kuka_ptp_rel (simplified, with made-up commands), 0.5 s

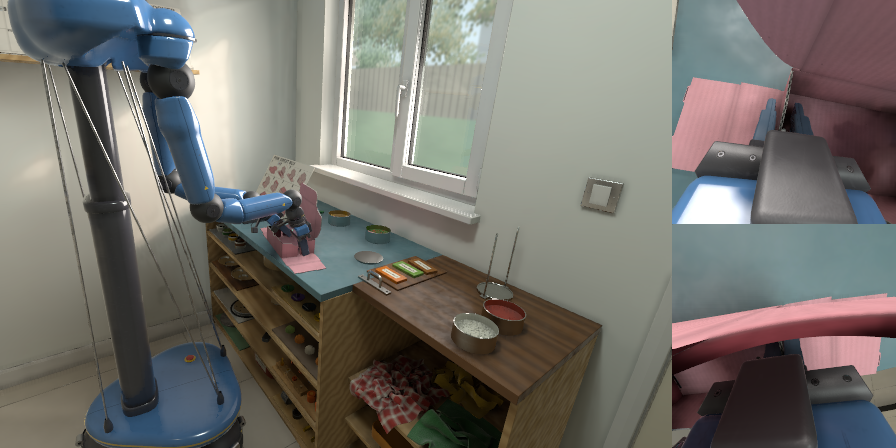R joints -13 5 87 -4 -78 16, 511 -130 838, 25 -1 -97, -5 -100 0, 7. L joints -24 -5 89 -22 -44 32, 525 78 844, 70 -3 -71, -4 -100 0, 24. Torso joints 772. Base. Camera -41 -1307 1416, 48 81 -33, 87 -49 5

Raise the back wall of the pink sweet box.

R: GRIP(6.7)
L: PTP_REL {A1 0.07, A2 0.07, A3 0.09, A4 0.19, A5 -0.24, A6 -0.17}
L: GRIP(10.4)
